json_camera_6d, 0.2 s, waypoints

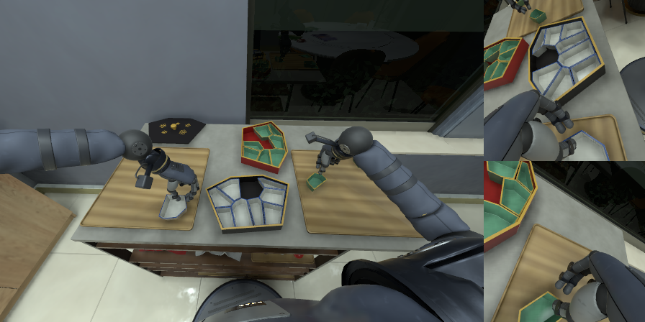R 294 28 648, -5 76 65, 29 -61 73, 14, tips 15 32 125, 23 62 126, 6 61 125, -10 41 66, -22 39 59. L -187 115 556, -19 78 60, -91 8 -40, 14, tips 15 -32 124, 23 -61 125, 6 -62 125, -10 -40 66, -21 -39 59. Base. Head -16 49. Camera 1370, 0 -66 -75
{"right": {"position": [0.294, 0.028, 0.648], "rotation": [-0.955, -0.225, 0.192, 0.292, -0.614, 0.733], "gripper": 0.014, "thumb": [0.015, 0.032, 0.125], "index": [0.023, 0.062, 0.126], "middle": [0.006, 0.061, 0.125], "ring": [-0.010, 0.041, 0.066], "little": [-0.022, 0.039, 0.059]}, "left": {"position": [-0.187, 0.115, 0.556], "rotation": [0.356, 0.624, -0.696, -0.914, 0.079, -0.398], "gripper": 0.014, "thumb": [0.015, -0.032, 0.124], "index": [0.023, -0.061, 0.125], "middle": [0.006, -0.062, 0.125], "ring": [-0.010, -0.040, 0.066], "little": [-0.021, -0.039, 0.059]}, "base": [0.000, 0.000, 0.000], "head": [-0.271, 0.854]}

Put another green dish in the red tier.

{"right": {"position": [0.294, 0.038, 0.659], "rotation": [-0.955, -0.225, 0.192, 0.291, -0.614, 0.734], "gripper": 0.014, "thumb": [0.015, 0.032, 0.125], "index": [0.023, 0.062, 0.126], "middle": [0.006, 0.061, 0.125], "ring": [-0.010, 0.041, 0.065], "little": [-0.021, 0.039, 0.059]}, "left": {"position": [-0.187, 0.115, 0.555], "rotation": [0.356, 0.623, -0.696, -0.914, 0.079, -0.398], "gripper": 0.014, "thumb": [0.015, -0.032, 0.124], "index": [0.023, -0.061, 0.125], "middle": [0.006, -0.062, 0.125], "ring": [-0.010, -0.040, 0.066], "little": [-0.021, -0.039, 0.059]}, "base": [0.000, 0.000, 0.000], "head": [-0.271, 0.854]}
